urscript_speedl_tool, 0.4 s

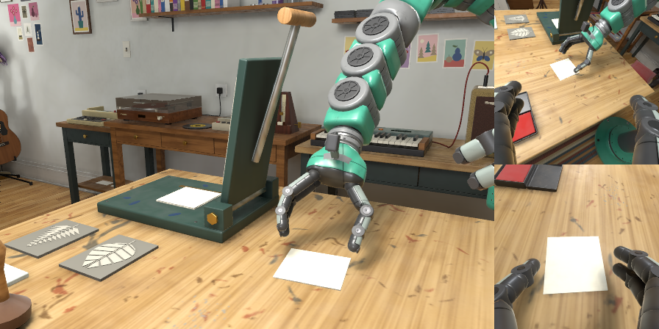R 104 260 572, -34 69 -63, -92 -9 39, 89, tips 0 -54 146, 12 53 147, -12 53 147. L 246 78 357, -37 59 72, 84 -11 53, 126, tips 0 75 145, 12 -74 147, -12 -74 147. Camera 308, 0 26 97, 100 1 0

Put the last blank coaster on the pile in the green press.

speedl(in_tool([0.002, 0.000, 0.003, 0.00, 0.00, 0.00]), a=5) # right
rq_move(74) # right
set_thumb([0.000, 0.000, 0.000]) # right
set_index([0.000, 0.000, 0.000]) # right
set_middle([0.000, 0.000, 0.000]) # right
speedl(in_tool([0.000, 0.000, 0.000, 0.00, 0.00, 0.00]), a=5) # left
rq_move(0) # left
set_thumb([0.000, 0.000, 0.000]) # left
set_index([0.000, 0.000, 0.000]) # left
set_middle([0.000, 0.000, 0.000]) # left
